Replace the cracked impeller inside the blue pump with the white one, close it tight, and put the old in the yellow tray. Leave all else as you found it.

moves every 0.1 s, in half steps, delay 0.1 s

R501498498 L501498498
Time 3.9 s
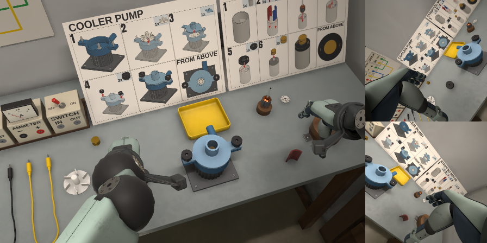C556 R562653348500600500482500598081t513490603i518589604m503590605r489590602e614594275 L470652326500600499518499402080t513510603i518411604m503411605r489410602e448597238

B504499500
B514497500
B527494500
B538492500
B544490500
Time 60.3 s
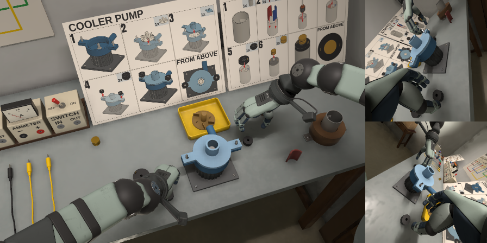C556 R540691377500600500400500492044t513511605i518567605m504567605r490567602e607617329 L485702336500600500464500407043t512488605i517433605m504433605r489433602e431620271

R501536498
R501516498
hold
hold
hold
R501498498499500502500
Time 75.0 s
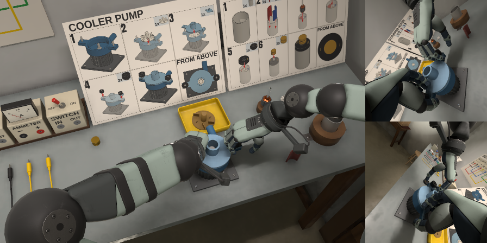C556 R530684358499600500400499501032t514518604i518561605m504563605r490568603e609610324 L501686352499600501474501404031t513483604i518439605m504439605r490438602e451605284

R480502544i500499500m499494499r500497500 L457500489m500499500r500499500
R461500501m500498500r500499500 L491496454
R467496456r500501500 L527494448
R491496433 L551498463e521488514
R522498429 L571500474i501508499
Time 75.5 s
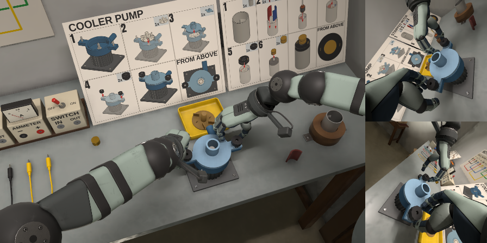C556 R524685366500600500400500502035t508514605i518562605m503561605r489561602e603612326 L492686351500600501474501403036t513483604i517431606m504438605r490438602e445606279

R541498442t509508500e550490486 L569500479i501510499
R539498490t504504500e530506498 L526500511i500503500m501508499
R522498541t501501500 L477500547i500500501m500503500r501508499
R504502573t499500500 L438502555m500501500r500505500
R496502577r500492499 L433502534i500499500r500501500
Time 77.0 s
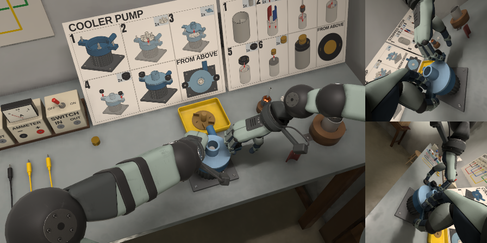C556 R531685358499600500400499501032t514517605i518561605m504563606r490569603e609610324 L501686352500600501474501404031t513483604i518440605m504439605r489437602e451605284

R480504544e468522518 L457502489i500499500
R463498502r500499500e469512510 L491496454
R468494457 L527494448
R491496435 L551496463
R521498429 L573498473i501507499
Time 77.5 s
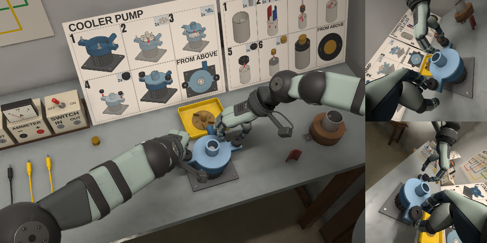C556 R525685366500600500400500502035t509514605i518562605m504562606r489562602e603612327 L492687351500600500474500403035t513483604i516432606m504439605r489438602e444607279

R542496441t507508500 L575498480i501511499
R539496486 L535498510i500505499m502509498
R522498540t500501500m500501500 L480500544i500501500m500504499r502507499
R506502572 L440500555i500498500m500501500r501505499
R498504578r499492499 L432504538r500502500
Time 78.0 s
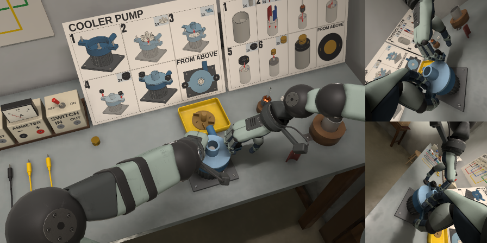C556 R530685358499600500400499501032t513517605i518561605m504563606r490568603e609610324 L501686352500600501474500404031t513483604i517440605m504439605r489437602e451604284

R490502545m499494499 L460500505r500500501
R481500506i499496500r500499500 L494498481r500499500
R484496473r500501500 L520496473r500499500
R494496464 L530496481
R500498475 L522498491
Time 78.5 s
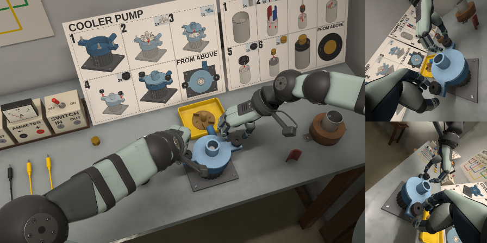C556 R527685366500600499400500502032t513517605i518562605m503561605r489561602e604612326 L493686354500600500473500404032t513483604i517439605m504439605r490438602e446606281

hold
L502500501
hold
hold
hold
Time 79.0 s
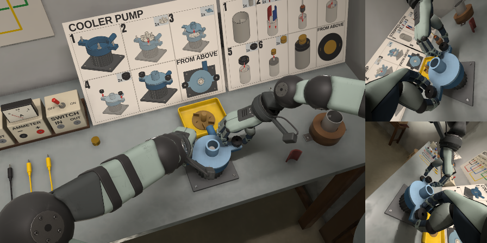C556 R527685364500600500400500502032t512517605i518561605m503561605r489562602e605611326 L495687353500600500474500404032t513483604i517439605m504439605r490438602e448605282

R503498497 L503498497
R503498497
R503498497
hold
hold
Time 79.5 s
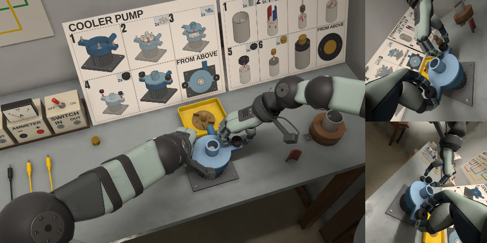C556 R527685363500600500400500502032t512517605i518561605m503561605r489562602e605611326 L496686353500600500474500404032t513483604i517439605m504439605r490438602e448605282

R503498499t500502500i500498500m500498500r500498500 Lm500501500r500501500
R505498498t500505500i500495500m500495500r500495500 L501500498t500496500i500503500m500504500r500505500
Rt500506500i500494500m500495500r500495500 Lm500505500
Rt500505500i500494500m500494500r500494500 L501498498t500496500m500505500r500505500
R501498498t500505500m500499500r500494500 Lt500496500i500503500m500505500r500505500
R501498498500502500500t500506499i500496499m500498499r500494500 L501496496500502500500t500496500m499500500r500505500
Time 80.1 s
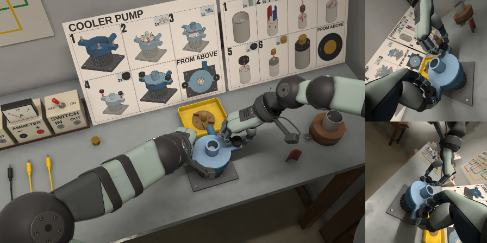C556 R528685363500600500400500502023t513521605i518556606m503557606r489556602e606611325 L496686353500600500474500404025t513480604i517441605m504443605r490444602e448605282

R501498498502514501500t501516495i500492497m501496498 L501498496500514500500t500501500i500503500r500505500e485514499
R501498498502528501500t502524491i499487495m501492497 L501498496500528500500t500493498m500504498r500502500
R501498498500536500500t502522492m500493497e510498497 L501498498500536500500t501484495i500508498m501507497
R501498498500538500500i499487496m500492497r500499500 L501498498500536500500t501483495i500508498m501507498r500499500
R500498500500538500500t504521493 L501498498500536500500i500509497m501507498r500501500
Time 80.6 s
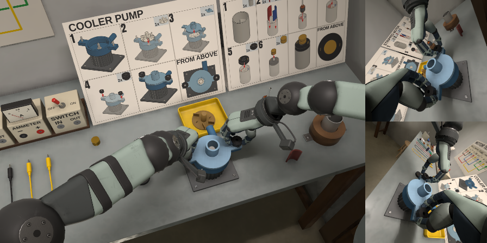C556 R528685363500600500402500521020t511523604i518555605m503557605r489551602e607610324 L496686353500600500455500411021t514477604i517443605m503444605r490448602e444608281

R502496501502536501500t505524491i499486495m501491497r500499500 L503498499500536500500t500484495i500510497
R502498501502536501500t506525490i499485495 L503498499500538500500t499482494i500511497m501508498
R502498501500536500500 L503498497500536500500t498479493i500512497
R503498499500528500500 L503498497500528500500t497478492i499513496m501508497r500499500
R503498499500518500500 L505498498500518500500
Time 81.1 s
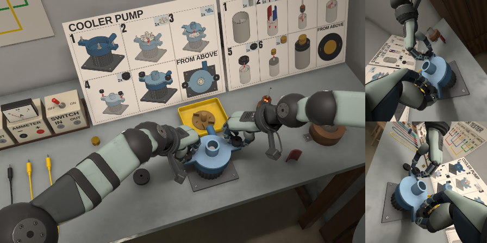C556 R527685363500600500414500551020t511523604i519555605m504557605r489550602e607607323 L495686353500600500430500429019t517476604i518443605m503444606r490449602e442611281

R503496499500514500500 L505498498500514500500t496479492
R502498501500514500500 L505498498500514500500
R502498501500514500500t508525491 L503498497500514500500
R503496499502512501500 L503498497500512500500
hold
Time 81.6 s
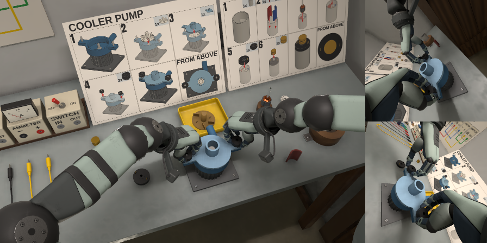C556 R527685363499600500421500561020t510523604i519554605m504557605r489550602e605606322 L496686353500600500421500438019t517476604i517443605m503444605r490448602e442612282

R504498499 Lt494479492m501509497
Rt509525490
hold
Rt507519494i498489497m500493498 Lt495484494i501510497m501507497
R503496499t502507498i499496499m500497499 Lt498494498i500503499m500502499
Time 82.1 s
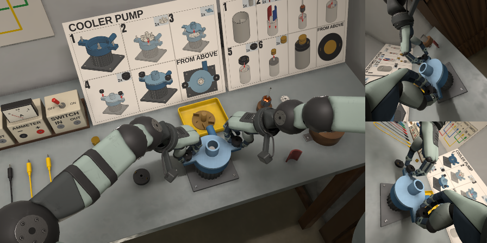C556 R527685363499600500422499562020t511523604i519555605m504557605r489550602e605606321 L496686353500600500420500439019t517476604i517443605m503444606r490448602e442612282

Rt499500500i500500499m500501500 L503496499t500501500i500499500m500499500
Rt499499500i500500499r500501500 Lr500499500
Ri500501500m500501500r500502500 Lt500501500i500499500m500499500r500498500
Rt500499500m500501500 Li500499500m500499500
R503498499t500497500i500502500m500503500r500504500 Lt499502500i500497500m500497500r500496500
Rt501493500i499506500m500506500r500509500 Lt498507500i500493500m500493500r500491500
R503496499t502491500i499511500m500509500r500512500 L503496499t496513500i500490501m500490500r500487500
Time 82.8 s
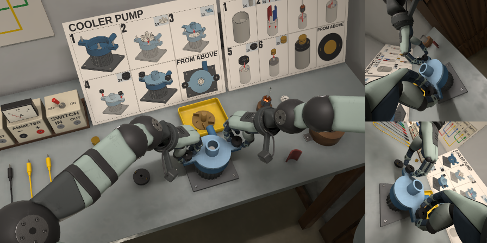C556 R528685363499600500422499563027t510520604i519558605m504560606r489553602e605605321 L496686353500600500420500440026t517479604i517440605m503441606r490445602e442612282

R503482499t502490500i499512500m500510500r500513500 L503482499t497513500i501488500m500489499r500486500
R503462499t502489500i499511500m500511499r500515500 L499462496t497512500i501488500m500489499r500486500
R509442499t501490500i499509500m500510499r500513500 L494442494t499508500i501491500m501491500r500490500
R518432502m500506500 L484432490t499505500i500495500
R537430509m500502500e531484477 L467432486i500499500
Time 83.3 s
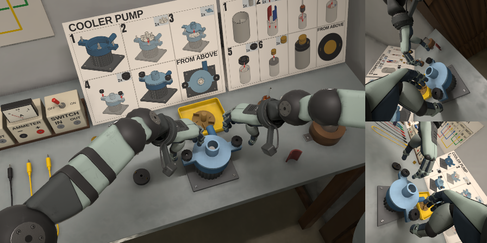C556 R529676364499600500422499563057t512505604i518574606m504575605r489574603e606603319 L495678353500600500420501440058t513495604i518424605m503426605r489426602e442609279

R552436514499500497500e541490478 L449438482i500501500r500499500
R558450516 L443450482
R554462515 L447462481
R545474511 L458474485
R533480507 L472480490e493502489
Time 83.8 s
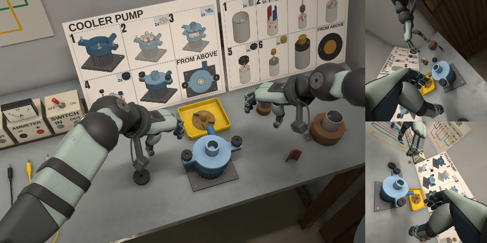C556 R541663367500600500422500562061t512503604i518576605m504576605r489576602e616600313 L482664349501600500420501440060t513497604i518424605m504424606r489424602e439607269

R518490504 L486488493e496504499
hold
hold
hold
hold
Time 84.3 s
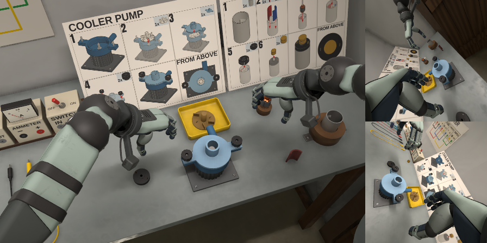C556 R544661368500600500422500563061t512503604i518576605m504576605r489576602e619599311 L479662348500600500420500440060t513497604i518424605m504424606r489424602e438607267

hold
hold
hold
hold
hold
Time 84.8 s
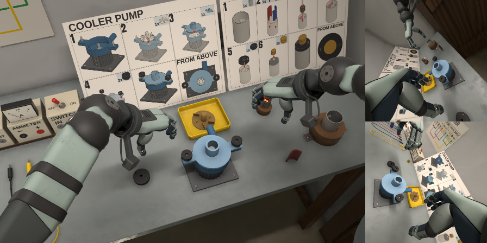C556 R544661368500600500422500563061t512503604i518576605m504576605r489576602e619599311 L479662348500600500420500440060t513497604i518424605m504424606r489424602e438607267

done
